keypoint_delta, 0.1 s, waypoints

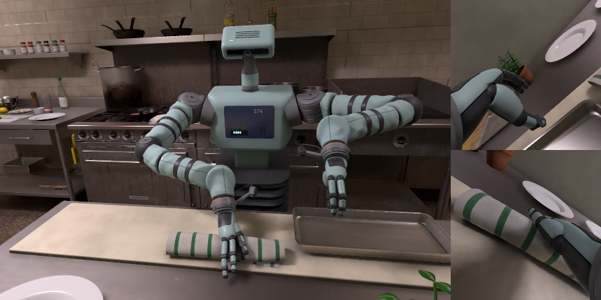R 14 480 596, 27 95 -15, -20 -10 -97, 26, tips 49 87 62, 23 122 80, 2 128 86. L 227 338 580, -6 94 -34, 16 34 93, 60, tips 13 -3 105, 18 -76 105, 3 -76 106. Base. Camera 477, -1 32 95, 100 4 0

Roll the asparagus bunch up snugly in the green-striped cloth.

R497510484496501482497497491t498501500i500500500m501500501 L500501499499499494500501502t500500500i500500501m500501500 B500500500
